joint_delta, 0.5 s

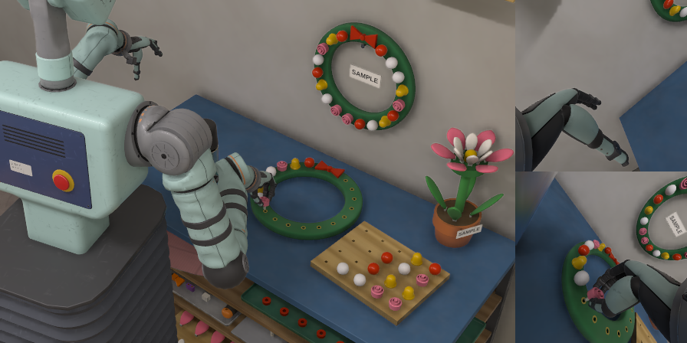R joints 0 19 -18 111 8 -79 62, 418 -256 752, 9 -12 -99, 96 -24 11, 13, tips 12 26 104, 19 51 104, 5 52 104. L joints 36 17 -12 107 41 -96 47, 570 147 971, 25 -5 -97, -95 16 -26, 81, tips 13 10 103, 18 -89 104, 3 -90 105. Torso joints 273. Base. Camera -930 -814 2021, 72 31 -63, 39 -92 0

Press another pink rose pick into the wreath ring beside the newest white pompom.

R500501494476483528504487t501517494i499491497m500492496 B500500500
